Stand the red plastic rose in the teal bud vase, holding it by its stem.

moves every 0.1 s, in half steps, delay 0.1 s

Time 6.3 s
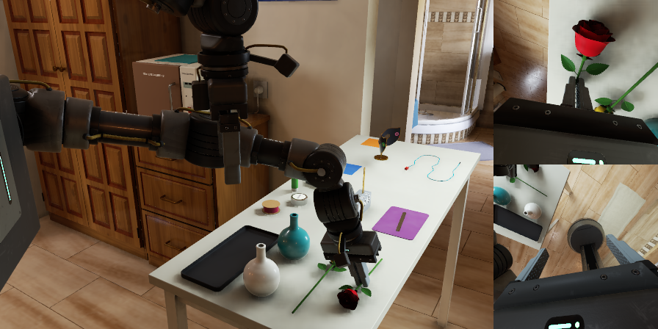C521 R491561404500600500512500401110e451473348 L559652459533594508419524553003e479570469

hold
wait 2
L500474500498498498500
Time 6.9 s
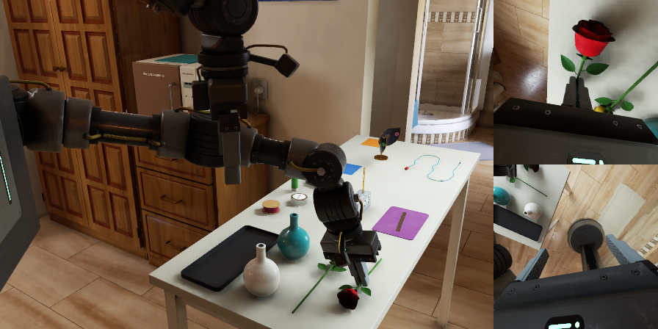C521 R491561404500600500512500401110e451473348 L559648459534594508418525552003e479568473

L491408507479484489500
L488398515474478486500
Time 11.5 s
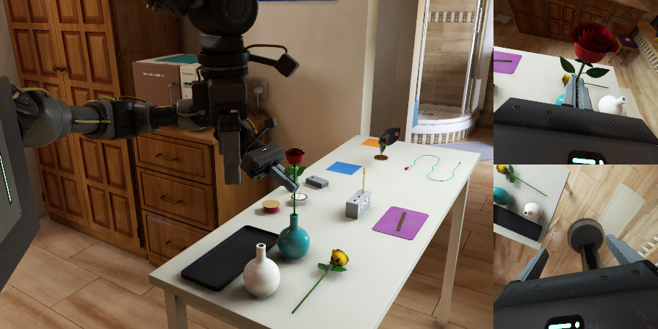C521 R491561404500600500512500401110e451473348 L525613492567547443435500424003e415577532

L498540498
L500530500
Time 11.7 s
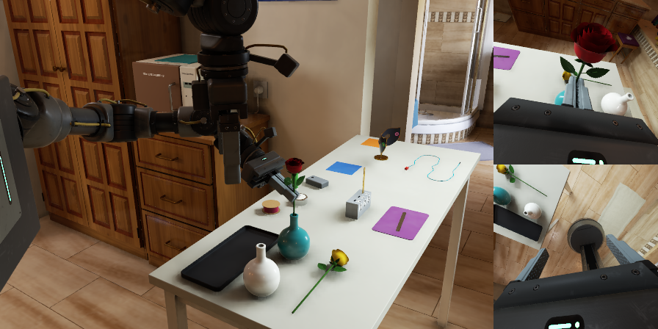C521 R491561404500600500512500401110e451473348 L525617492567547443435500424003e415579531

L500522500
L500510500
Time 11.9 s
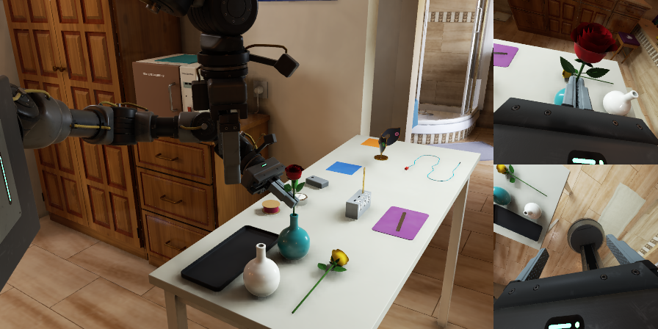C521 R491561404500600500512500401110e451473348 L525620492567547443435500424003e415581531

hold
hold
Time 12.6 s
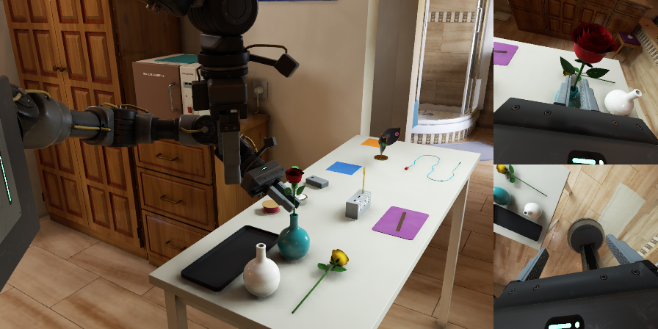C521 R491561404500600500512500401110e451473348 L525621492567547443435500424030e415581531

hold
L496498499500500500506
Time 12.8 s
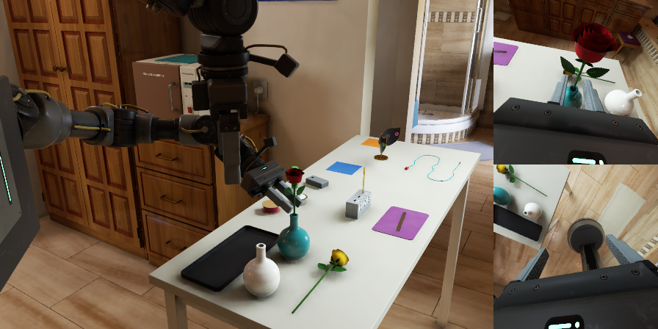C521 R491561404500600500512500401110e451473348 L525621492567547443435500424030e415581531

L485496510
L473490523
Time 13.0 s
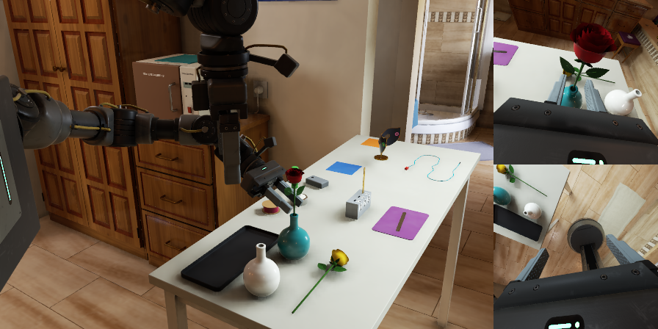C521 R491561404500600500512500401110e451473348 L524621492567547443435500424036e414580531

L461482533
L453476538
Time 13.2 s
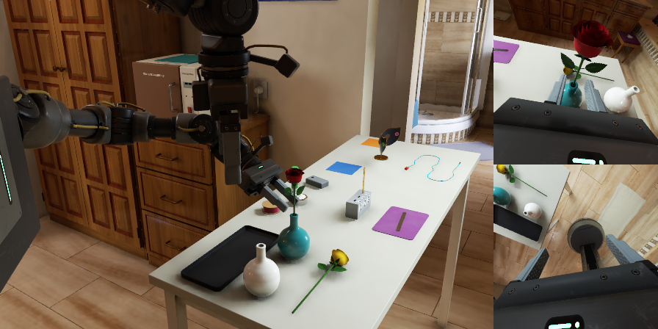C521 R491561404500600500512500401110e451473348 L521620495567547443436500424036e410578533

L455474536
L461472533
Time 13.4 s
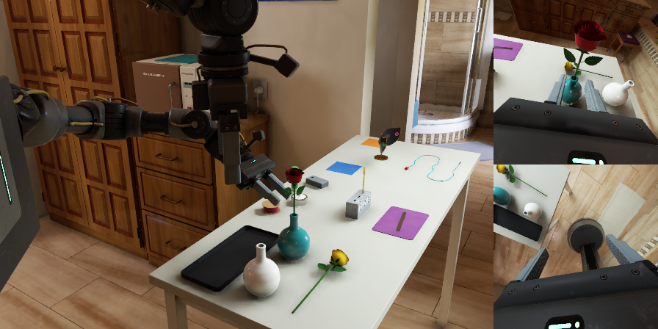C521 R491561404500600500512500401110e451473348 L516617500567547443436500423036e405574535

L471474524
L478480517
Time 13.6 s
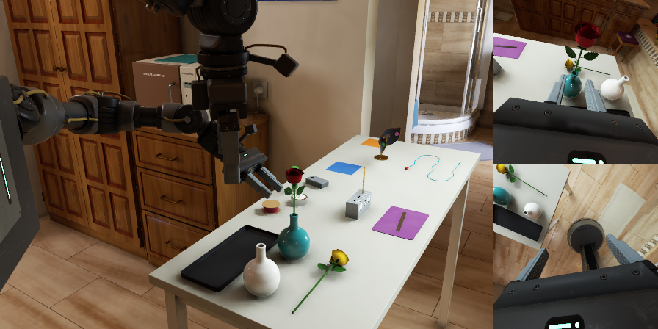C521 R491561404500600500512500401110e451473348 L512614503567547443436500423036e401571537

L489488509
hold
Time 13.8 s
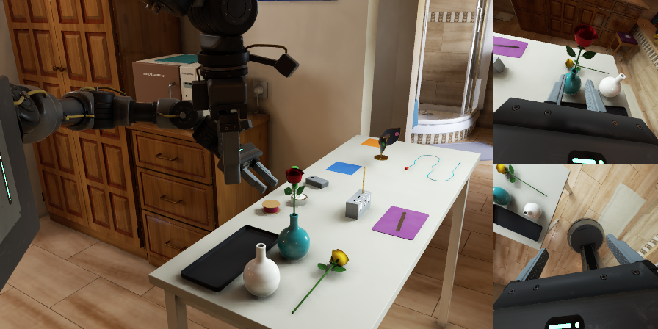C521 R491561404500600500512500401110e451473348 L510612505567547443436500424036e400569537

hold
hold
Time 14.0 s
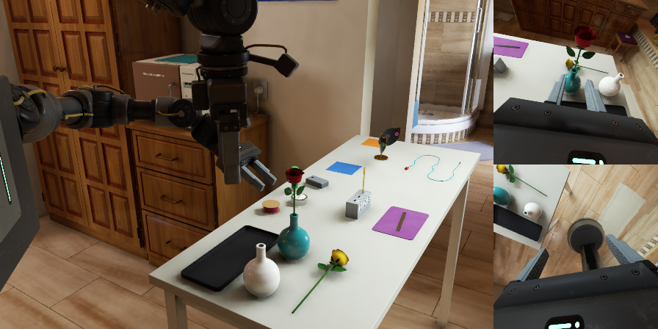C521 R491561404500600500512500401110e451473348 L510612505567547443435500424036e400569537

hold
hold
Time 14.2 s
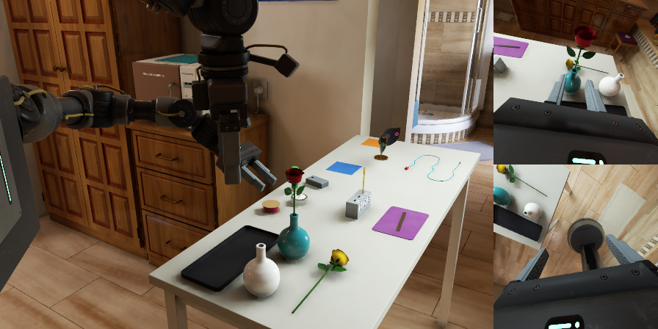C521 R491561404500600500512500401110e451473348 L510612505567547443435500424036e400569537

hold
hold
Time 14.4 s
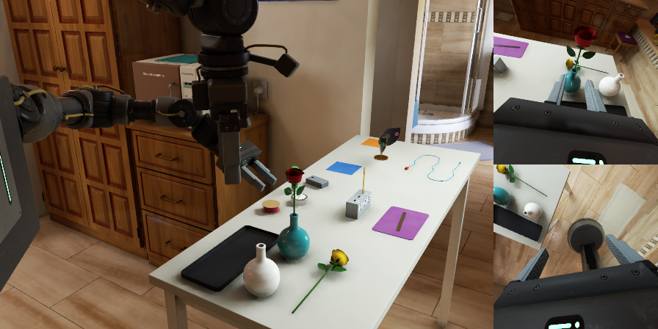C521 R491561404500600500512500401110e451473348 L510612505567547443435500424036e400569537

hold
hold
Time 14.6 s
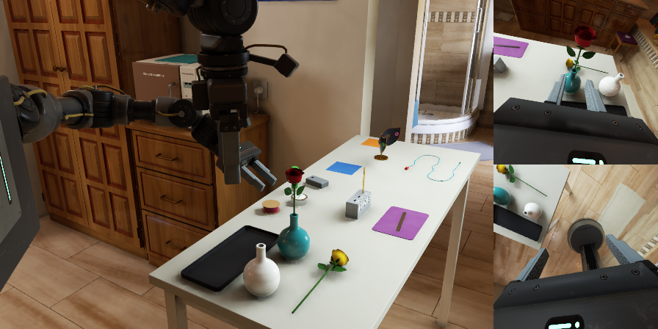C521 R491561404500600500512500401110e451473348 L510612505567547443435500424036e400569537

hold
L498500500
done
